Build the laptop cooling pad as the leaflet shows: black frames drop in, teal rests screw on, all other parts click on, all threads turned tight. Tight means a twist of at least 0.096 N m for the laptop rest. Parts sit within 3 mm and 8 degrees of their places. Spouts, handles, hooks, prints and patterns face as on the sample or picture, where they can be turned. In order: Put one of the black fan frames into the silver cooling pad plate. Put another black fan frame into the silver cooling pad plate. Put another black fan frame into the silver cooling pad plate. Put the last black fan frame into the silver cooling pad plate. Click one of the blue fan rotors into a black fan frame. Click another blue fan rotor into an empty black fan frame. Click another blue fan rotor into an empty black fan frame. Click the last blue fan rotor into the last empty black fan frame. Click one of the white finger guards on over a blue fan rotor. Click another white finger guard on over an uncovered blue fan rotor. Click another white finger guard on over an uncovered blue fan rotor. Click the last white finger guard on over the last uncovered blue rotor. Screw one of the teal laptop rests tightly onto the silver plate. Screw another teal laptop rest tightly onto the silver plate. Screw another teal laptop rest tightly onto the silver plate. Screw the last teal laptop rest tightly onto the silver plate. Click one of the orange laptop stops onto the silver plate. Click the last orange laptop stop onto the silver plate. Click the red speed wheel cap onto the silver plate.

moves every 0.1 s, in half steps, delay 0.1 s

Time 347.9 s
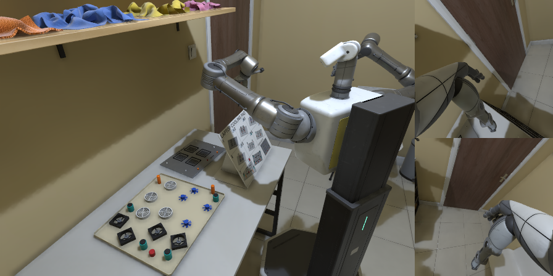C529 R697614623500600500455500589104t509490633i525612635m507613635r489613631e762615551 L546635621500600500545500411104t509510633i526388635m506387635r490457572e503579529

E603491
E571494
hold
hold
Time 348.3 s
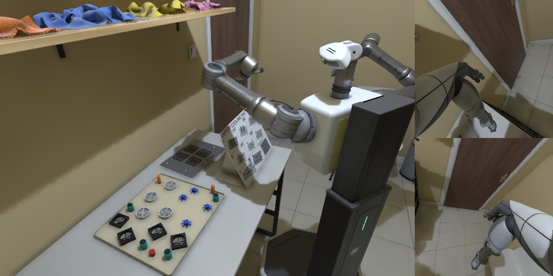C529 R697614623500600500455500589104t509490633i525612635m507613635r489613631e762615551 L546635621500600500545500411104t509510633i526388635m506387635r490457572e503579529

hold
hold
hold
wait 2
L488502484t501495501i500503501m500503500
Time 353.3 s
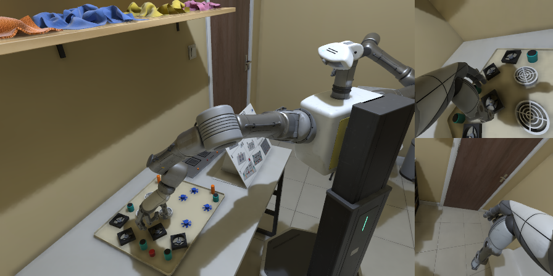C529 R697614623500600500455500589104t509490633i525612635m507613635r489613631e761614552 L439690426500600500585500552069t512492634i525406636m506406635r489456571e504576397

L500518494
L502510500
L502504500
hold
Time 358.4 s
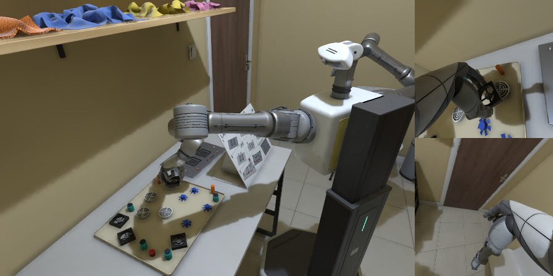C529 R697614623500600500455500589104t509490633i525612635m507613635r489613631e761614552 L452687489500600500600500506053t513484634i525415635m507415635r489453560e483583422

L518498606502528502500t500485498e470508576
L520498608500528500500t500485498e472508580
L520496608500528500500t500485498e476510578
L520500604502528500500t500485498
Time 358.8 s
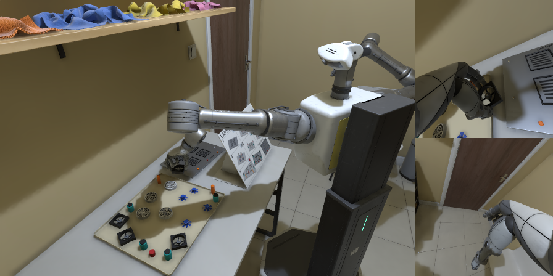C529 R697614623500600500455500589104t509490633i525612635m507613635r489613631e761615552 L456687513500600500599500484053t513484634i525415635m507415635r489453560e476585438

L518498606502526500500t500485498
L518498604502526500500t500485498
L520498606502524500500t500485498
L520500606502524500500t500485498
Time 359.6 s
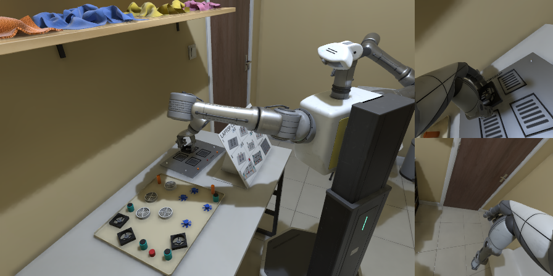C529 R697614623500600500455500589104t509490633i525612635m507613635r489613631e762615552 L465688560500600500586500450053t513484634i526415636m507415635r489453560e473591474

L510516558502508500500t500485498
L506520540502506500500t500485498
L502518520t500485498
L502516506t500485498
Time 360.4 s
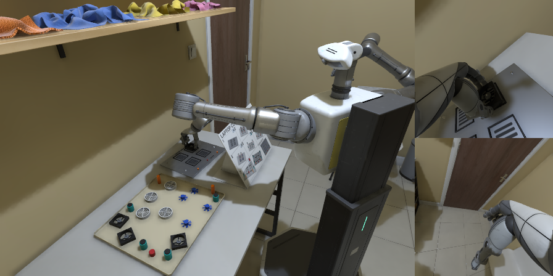C529 R697614623500600500455500589104t509490633i525612635m507613635r489613631e762615551 L467694576500600500582500443053t513484634i526415636m507415635r489453560e474597488

Lt500485498
Lt500485498
Lt500485498
Lt500485498
L498500496t500485498
Lt500485498
Lt500485498
Lt500485498
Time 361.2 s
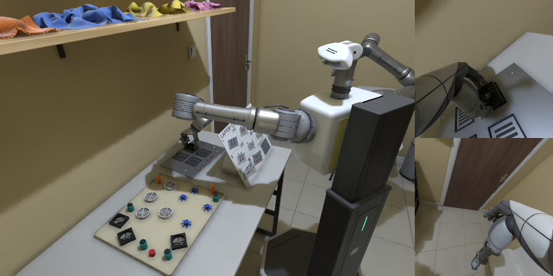C529 R697614623500600500455500589104t509490633i525612635m507613635r489613631e762615551 L467695575500600500582500443053t513484634i526415636m507415635r489453560e474597488

Lt500485498
Lt501485498
Lt501485498
Lt501485498
Lt501485498
Lt501485498
Lt501485498
Lt501485498
L500500500t501485498
L500504500t501485498
L500506500t501485498
L500506500t501485498
L500506498t501485498
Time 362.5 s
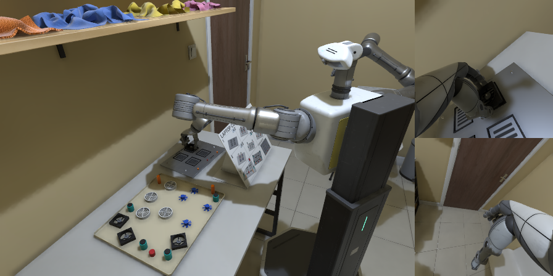C529 R697614623500600500455500589104t509490633i525612635m507613635r489613631e762615551 L467696576500600500582500443053t513484634i526415636m507415635r489453560e474598488

L500504498t501485498
L500502498t501485498
L502502498t501485498
Lt501485498
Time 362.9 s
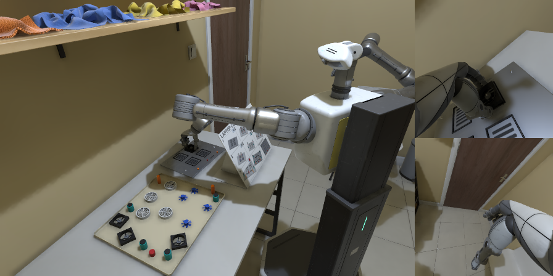C529 R697614623500600500455500589104t509490633i525612635m507613635r489613631e762615551 L467697576500600500582500443053t513484634i526415636m507415635r489453560e474598489

L500500498t501485498
Lt501485498
Lt501485498
Lt501485498
Lt501485498
Lt500492499i499504499m500505499
Lt500499500i500501500m500501500
Lt500501500i500499500m500499500
hold
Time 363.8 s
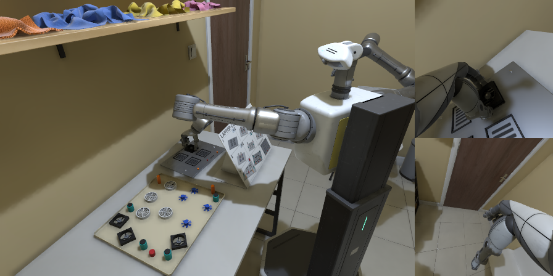C529 R697614623500600500455500589104t509490633i525612635m507613635r489613631e762615551 L467697576500600500582500443054t513485634i526414635m507414635r489453560e474599489

Lt500501500i500499500m500499500
Li500498500m500499500
L500490496t499504500i500495500m500495500
L500476496t499506500i500493500m500493500r500502505
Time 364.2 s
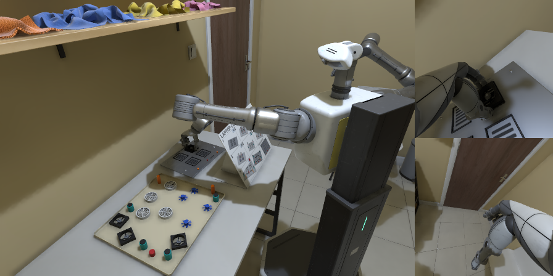C529 R697614623500600500455500589104t509490633i525612635m507613635r489613631e762615551 L467697576500600500582500443058t512487634i526413636m507413635r489453560e474599489

L496462488500496500500t499505500i500495500r500503507
L490456468500490500500m500497500r500502508
L482456444500482500500r500501506
L472466420500474500500
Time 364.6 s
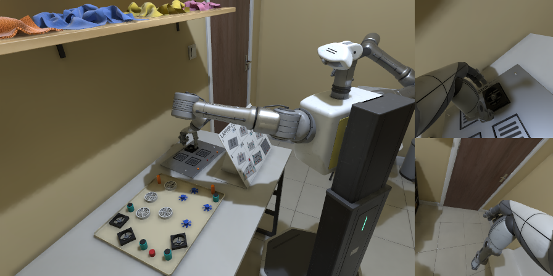C529 R697614623500600500455500589104t509490633i525612635m507613635r489613631e762615552 L466690573500600501584500446069t512492634i526407636m507406635r489456567e474595485

L466478406500464500500r500501503e494478440
L466486400498458500500e496484444
L466492402498456500500r500500501e498486450
L466498400498454500500
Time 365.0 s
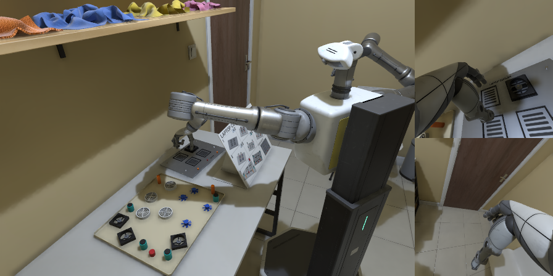C529 R697614623500600500455500589104t509490633i525612635m507613635r489613631e762615551 L459685554499600501595501469070t512492634i526407636m507406635r489457571e472590471

L464498400498450500500
L464500398498448498500
L466500398500446500500
L466500400500444500500
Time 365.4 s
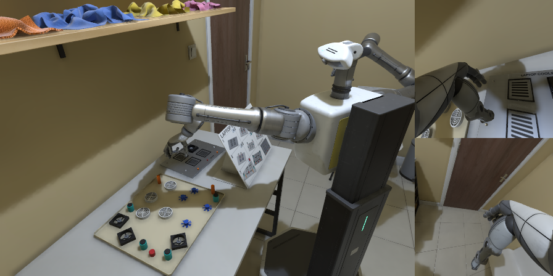C529 R697614623500600500455500589104t509490633i525612635m507613635r489613631e762615551 L451684533500600500600500505070t512492634i526407636m507406635r489456571e472588459

L466500400498444500500
L466500400498442500500
L464500398498442500500
L464500400498442500500
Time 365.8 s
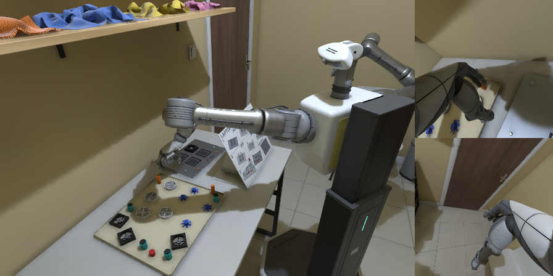C529 R697614623500600500455500589104t509490633i525612635m507613635r489613631e762615551 L444685511500600501589500546070t512492634i526407636m507406635r489456571e473588449

L464500400498440500500
L466498400500440500500
L466498400500442500500
L466498400498444500500
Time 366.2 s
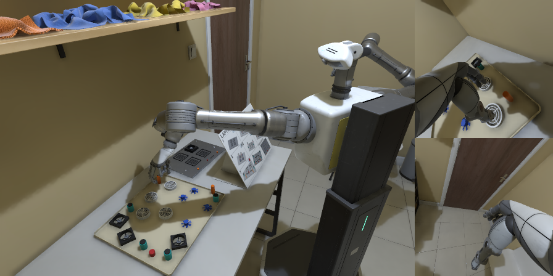C529 R697614623500600500455500589104t509490633i525612635m507613635r489613631e762615551 L436685489500600500560500580070t512492634i526407636m507406635r489456571e475588441

L466500400498444500500
L466500402500444500500
L466498402500446500500
L466498402500450500500
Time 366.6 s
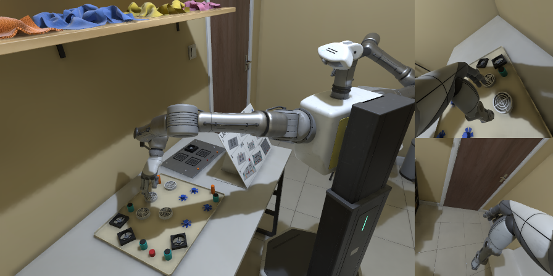C529 R697614623500600500455500589104t509490633i525612635m507613635r489613631e762615552 L428685468500600500520500598070t512492634i526407636m507406635r489456571e477588435

L466498400500450500500
L468500400498452500500
L468502400498456500500
L466506402500460502500e494516508
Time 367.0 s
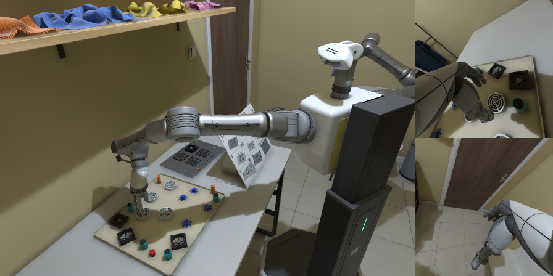C529 R697614623500600500455500589104t509490633i525612635m507613635r489613631e762615552 L421685446500600500482500598070t512492634i526407636m507406635r489456571e477590432

L468510408500464502500
L472514422500470502500
L480520434500478500500
L486524454500488500500
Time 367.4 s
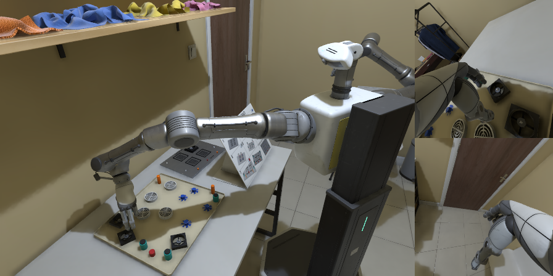C529 R697614623500600500455500589104t509490633i525612635m507613635r489613631e762615552 L413688426500600500455500589070t512492634i526407636m507406635r489456571e475596434

L492524470498494502500
L498520486
L502512496
L502506498
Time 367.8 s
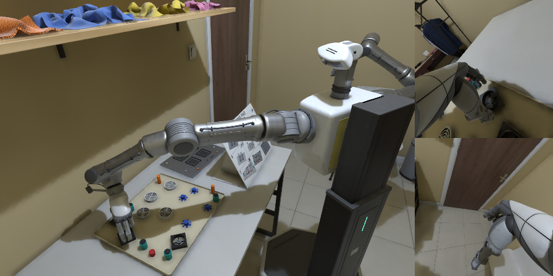C529 R697614623500600500455500589104t509490633i525612635m507613635r489613631e762615552 L411693419500600500450500586070t512492634i526407636m507406635r489456571e474603436

hold
hold
L502498500
hold
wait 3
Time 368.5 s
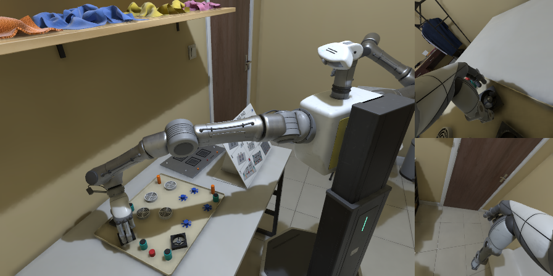C529 R697614623500600500455500589104t509490633i525612635m507613635r489613631e761615552 L411694419500600499450500587070t512492634i526407636m507406635r489456571e474603436

L504496500
L504496502
hold
hold
hold
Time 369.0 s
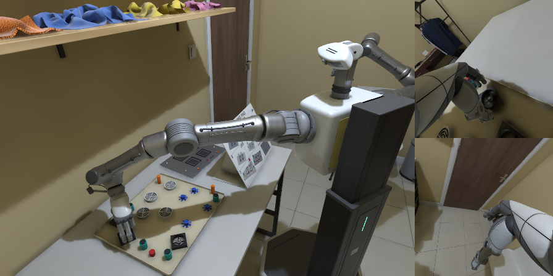C529 R697614623500600500455500589104t509490633i525612635m507613635r489613631e762615552 L411694420500600499450500587070t512492634i526407636m507406635r489456571e474603436

L504506498
L504516500
L504518500
L504516500
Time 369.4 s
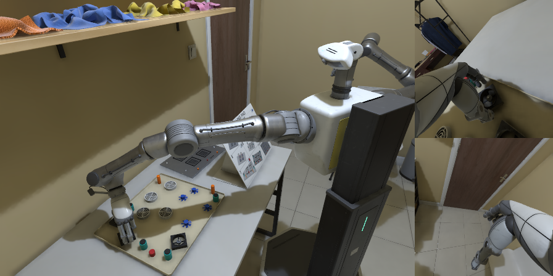C529 R697614623500600500455500589104t509490633i525612635m507613635r489613631e762615552 L411697420500600500450500587070t512492634i526407636m507406635r489456571e474604436

L502510498
L502504498
L502502500
hold
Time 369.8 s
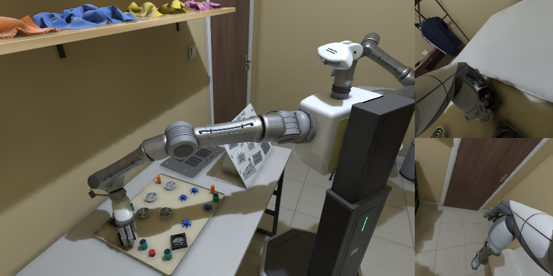C529 R697614623500600500455500589104t509490633i525612635m507613635r489613631e761615552 L412699420500600499450500587070t512492634i526407636m507406635r489456571e473606437

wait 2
Lt501497500i500503500m500504500
L502498498500498500500t501493500i500506500m500507500
Lt502490500i500509500m500510500
Lt501495500i500504500m500505500
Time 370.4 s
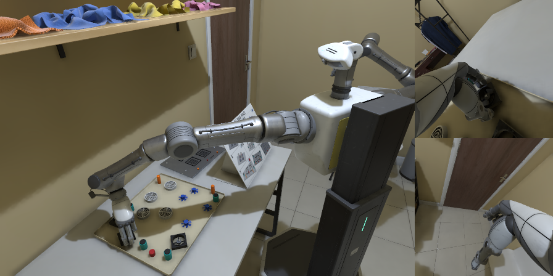C529 R697614623500600500455500589104t509490633i525612635m507613635r489613631e762615552 L411699420500600499449500586061t512488634i526411636m507411636r489456571e473606437

Lt501496500i500505500m500505500
Lt500498500i499502500m500502500
Lt500492499i499504499m500504499r500500498
Lt501486498i499506499m500506498r500500497
Lt501485498m500507498r500500497
Lt501485498i500508499m500508498r500500497
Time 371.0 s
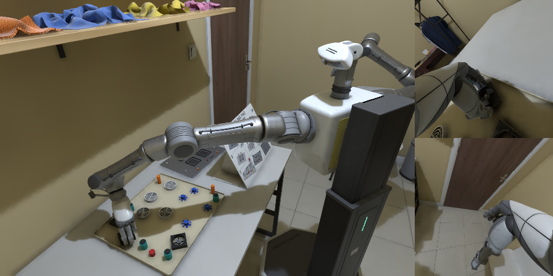C529 R697614623500600500455500589104t509490633i525612635m507613635r489613631e762615552 L412699420500600499449501586054t513485634i525415635m507415635r489456569e473607437

L502494500t501485498r500500497
L504480502t501485498r500500497
L508466508t501485498r500500497
L516458526502504500500t501485498r500499497
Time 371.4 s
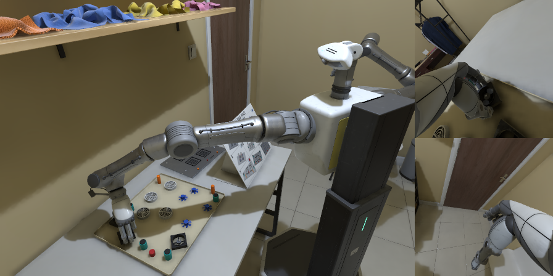C529 R696614623500600500455500589104t509490633i525612635m507613635r489613631e762615552 L412697420500600499449501586053t513484634i526415635m507415635r489456566e474605437

L526458548500510500500t501485498r500499497
L538464570500514500500t501485498r500499497
L546472588500516500500t501485498
L550482592500518498500t501485498r500499498
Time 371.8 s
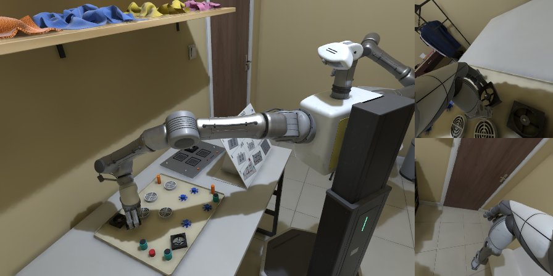C529 R697614623500600500455500589104t509490633i525612635m507613635r489613631e762614552 L418689432499600500456500590053t513484634i526415635m507415635r489455562e476595433

L550488594500518498500t501485498
L550494594500520498500t501485498r499498499
L550498594500522498500t501485498
L552498594502522498500t501485498
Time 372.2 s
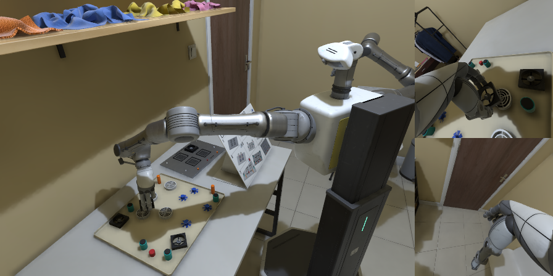C529 R697614623500600500455500589104t509490633i525612635m507613635r489613631e761614552 L429687453499600499471501596053t513484634i526415635m507415635r489454560e477590433

L552498596502524500500t501485498
L550498594500524500500t501485498e490496542
L550498594500524498500t501485498
L550498594500526498500t501485498
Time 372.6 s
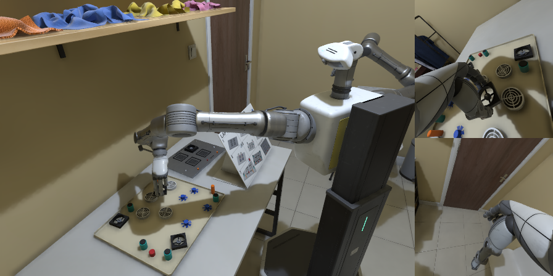C529 R697614623500600500455500589104t509490633i525612635m507613635r489613631e762615552 L440687474499600499489500599053t513484634i526415635m507415635r488453560e475590440

L550500592500526498500t501485498
L550500592500526498500t501485498
L550498594502526500500t501485498
L550498594502526500500t501485498
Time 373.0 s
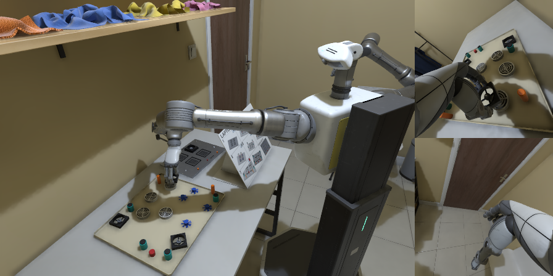C529 R697614623500600500455500589104t509490633i525612635m507613635r489613631e762615552 L451687495500600499509501600053t513484634i526415635m507415635r488453560e473591452

L550498592500526500500t501485498
L550498594500524498500t501485498
L548500592502524498500t501485498e504506584
L548498592502524500500t501485498
